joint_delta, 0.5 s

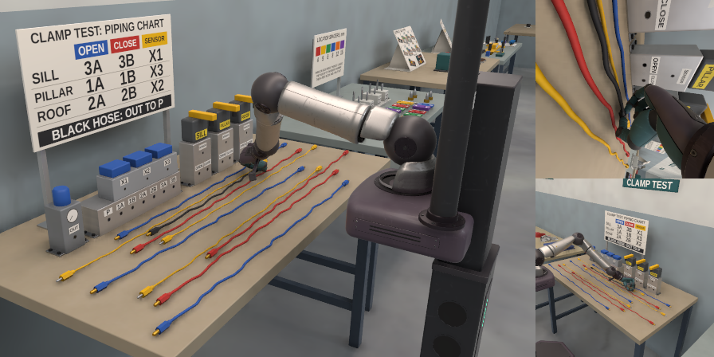R joints -6 78 -46 78 -2 -13 -4, 659 -343 12, 0 -74 -67, 100 1 0, 2, tips 19 34 106, 18 58 107, 6 45 63, -10 42 56, -22 41 51. Torso joints 742. Base. Camera -234 1180 671, 46 -81 -37, -87 -50 2

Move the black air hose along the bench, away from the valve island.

R531473440495484514477498t501517489i504484490m500500500r500501499l500500500 B500500500
